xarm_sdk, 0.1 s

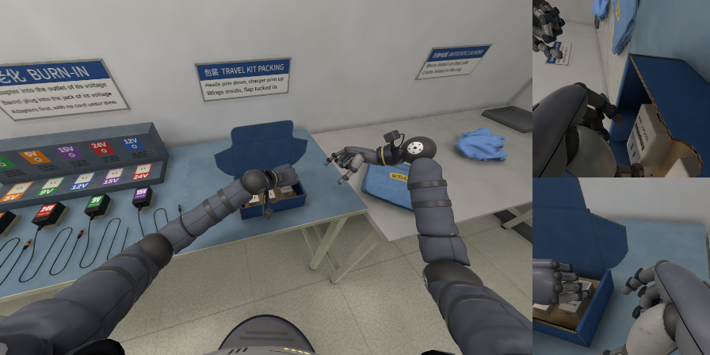R 573 -218 168, -19 64 -74, 96 29 0, 50, tips 15 2 125, 15 92 126, 7 43 74, -10 41 66, -21 39 60. L 611 -59 75, 67 1 -74, -18 97 -15, 34, tips 15 -13 124, 15 -79 125, 6 -44 73, -10 -41 64, -22 -39 58. Head 1 46. Camera 131 2 587, 70 2 -72, 3 -100 0
right.set_servo_cartesian([572.9, -218.2, 168.2, -179.9, -42.0, 106.7])
right.set_gripper_position(445)
right.move_thumb(14.9, 2.3, 124.7)
right.move_index(15.2, 91.9, 125.5)
right.move_middle(6.6, 43.3, 73.7)
right.move_ring(-10.0, 40.5, 66.2)
right.move_little(-20.9, 39.4, 59.5)
left.set_servo_cartesian([610.9, -59.1, 74.8, -168.9, 41.0, -162.4])
left.set_gripper_position(298)
left.move_thumb(15.4, -12.9, 124.4)
left.move_index(15.3, -79.2, 125.4)
left.move_middle(6.5, -43.8, 73.3)
left.move_ring(-9.8, -40.8, 64.1)
left.move_little(-21.5, -38.9, 58.1)
head.move(1.4, 45.9)

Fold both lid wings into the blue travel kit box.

right.set_servo_cartesian([572.8, -218.1, 168.4, -179.9, -42.0, 106.7])
right.set_gripper_position(442)
right.move_thumb(14.9, 2.4, 124.7)
right.move_index(15.4, 91.9, 125.5)
right.move_middle(6.6, 43.3, 73.8)
right.move_ring(-10.0, 40.5, 66.3)
right.move_little(-21.4, 38.6, 58.8)
left.set_servo_cartesian([611.0, -59.2, 108.6, -168.9, 40.9, -162.5])
left.set_gripper_position(297)
left.move_thumb(15.3, -12.7, 124.3)
left.move_index(15.4, -79.4, 125.4)
left.move_middle(6.5, -43.8, 73.5)
left.move_ring(-9.8, -40.5, 64.9)
left.move_little(-21.3, -38.9, 58.4)
